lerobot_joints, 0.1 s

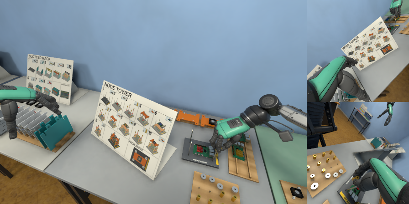R joints 60 55 -66 83 113 -75 -80, 465 -213 144, -1 7 -100, -14 99 7, 3, tips 15 37 124, 24 54 126, 6 55 126, -10 42 58, -22 41 52. L joints 56 108 -51 122 109 -51 -14, 383 371 315, 0 0 -100, -88 47 0, 96, tips 15 12 123, 21 -106 124, 4 -106 125, -13 -107 122, -28 -104 102. Torso joints 339. Base. Head 5 34. Camera 107 8 611, 80 7 -59, 9 -100 0
{"right_j1.pos": 60.1, "right_j2.pos": 54.5, "right_j3.pos": -66.1, "right_j4.pos": 83.4, "right_j5.pos": 112.7, "right_j6.pos": -74.6, "right_j7.pos": -80.2, "right_grip.pos": 3, "right_thumb_x.pos": 15.0, "right_thumb_y.pos": 36.6, "right_thumb_z.pos": 124.4, "right_index_x.pos": 23.8, "right_index_y.pos": 53.9, "right_index_z.pos": 126.0, "right_middle_x.pos": 6.4, "right_middle_y.pos": 55.0, "right_middle_z.pos": 125.5, "right_ring_x.pos": -9.8, "right_ring_y.pos": 42.0, "right_ring_z.pos": 57.6, "right_little_x.pos": -21.6, "right_little_y.pos": 40.9, "right_little_z.pos": 52.4, "left_j1.pos": 56.4, "left_j2.pos": 108.2, "left_j3.pos": -51.4, "left_j4.pos": 122.4, "left_j5.pos": 109.1, "left_j6.pos": -51.4, "left_j7.pos": -13.7, "left_grip.pos": 100, "left_thumb_x.pos": 15.1, "left_thumb_y.pos": 12.0, "left_thumb_z.pos": 123.1, "left_index_x.pos": 21.1, "left_index_y.pos": -105.7, "left_index_z.pos": 124.2, "left_middle_x.pos": 4.0, "left_middle_y.pos": -106.2, "left_middle_z.pos": 125.3, "left_ring_x.pos": -12.5, "left_ring_y.pos": -106.9, "left_ring_z.pos": 121.5, "left_little_x.pos": -28.1, "left_little_y.pos": -104.4, "left_little_z.pos": 102.2, "t1.pos": 338.9, "forward.pos": 0.0, "left.pos": 0.0, "turn_left.pos": 0.0, "pan.pos": 4.9, "tilt.pos": 34.1}

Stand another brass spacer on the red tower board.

{"right_j1.pos": 62.8, "right_j2.pos": 51.3, "right_j3.pos": -65.3, "right_j4.pos": 77.2, "right_j5.pos": 112.4, "right_j6.pos": -78.2, "right_j7.pos": -81.4, "right_grip.pos": 0, "right_thumb_x.pos": 16.1, "right_thumb_y.pos": 44.8, "right_thumb_z.pos": 122.2, "right_index_x.pos": 22.5, "right_index_y.pos": 49.0, "right_index_z.pos": 124.4, "right_middle_x.pos": 6.2, "right_middle_y.pos": 51.2, "right_middle_z.pos": 124.0, "right_ring_x.pos": -10.0, "right_ring_y.pos": 41.3, "right_ring_z.pos": 58.1, "right_little_x.pos": -20.9, "right_little_y.pos": 40.9, "right_little_z.pos": 52.5, "left_j1.pos": 56.4, "left_j2.pos": 108.2, "left_j3.pos": -51.4, "left_j4.pos": 122.4, "left_j5.pos": 109.2, "left_j6.pos": -51.4, "left_j7.pos": -13.7, "left_grip.pos": 100, "left_thumb_x.pos": 15.1, "left_thumb_y.pos": 12.0, "left_thumb_z.pos": 123.1, "left_index_x.pos": 21.1, "left_index_y.pos": -105.7, "left_index_z.pos": 124.2, "left_middle_x.pos": 4.0, "left_middle_y.pos": -106.2, "left_middle_z.pos": 125.3, "left_ring_x.pos": -12.5, "left_ring_y.pos": -106.9, "left_ring_z.pos": 121.5, "left_little_x.pos": -28.1, "left_little_y.pos": -104.4, "left_little_z.pos": 102.2, "t1.pos": 338.9, "forward.pos": 0.1, "left.pos": 0.0, "turn_left.pos": 0.0, "pan.pos": 4.9, "tilt.pos": 34.1}
